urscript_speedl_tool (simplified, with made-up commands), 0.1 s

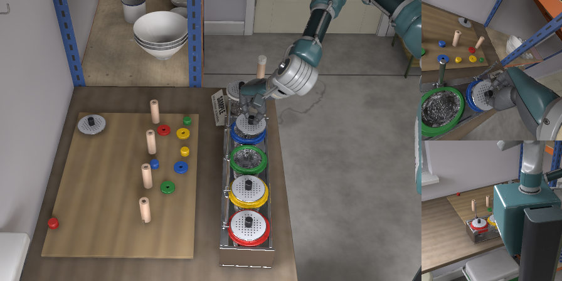R 114 913 939, 0 100 0, -68 0 73, 4, tips 15 33 124, 16 60 125, 6 45 63, -10 43 56, -22 42 51. Base. Camera 1047, 1 73 68, 100 -1 0

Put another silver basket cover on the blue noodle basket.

speedl(in_tool([0.016, 0.027, 0.060, 0.00, 0.00, 0.17]), a=5)
rq_move(255)
set_thumb([0.000, 0.000, 0.000])
set_index([0.000, 0.000, 0.000])
set_middle([0.000, 0.000, 0.000])
set_ring([0.000, 0.000, 0.000])
set_little([0.000, 0.000, 0.000])
set_base([0.000, 0.000, 0.00])
